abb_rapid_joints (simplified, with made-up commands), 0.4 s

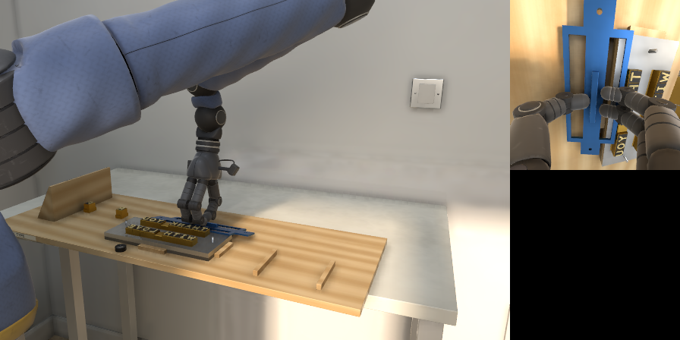R joints 113 31 -121 113 -69 24 -15, 643 -148 35, -23 -2 -97, -97 -5 23, 15, tips 0 -20 159, 15 18 160, -15 18 160. Torso joints 628. Base. Camera -232 -723 447, 87 42 -26, 44 -90 1
MoveAbsJ [113.3,31.0,-121.0,112.8,-69.4,23.7,-15.2], v10, fine, tool0;
g_MoveTo 15.1;
Set_thumb [0.0,-19.7,158.6];
Set_index [15.2,17.9,160.2];
Set_middle [-15.2,17.9,160.4];
Set_torso [628.3];
Set_base [0.0,0.0,0.0];

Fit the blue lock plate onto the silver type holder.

MoveAbsJ [113.2,31.0,-121.0,112.9,-69.4,23.5,-15.1], v10, fine, tool0;
g_MoveTo 3.3;
Set_thumb [0.0,-13.7,158.6];
Set_index [15.2,12.9,160.2];
Set_middle [-15.2,12.9,160.4];
